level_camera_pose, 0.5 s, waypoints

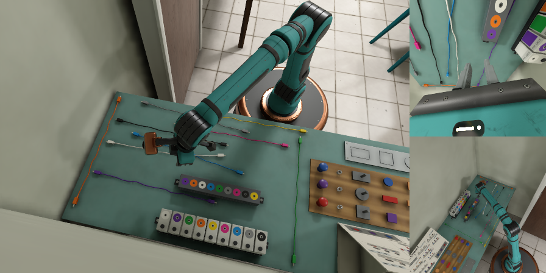R -79 838 300, -25 97 -6, 20 0 -98, 28. Camera 1002, 2 91 42, 100 -2 0
R480709325475597494520500402028

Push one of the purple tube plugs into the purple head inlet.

R431721324464593502492499400028
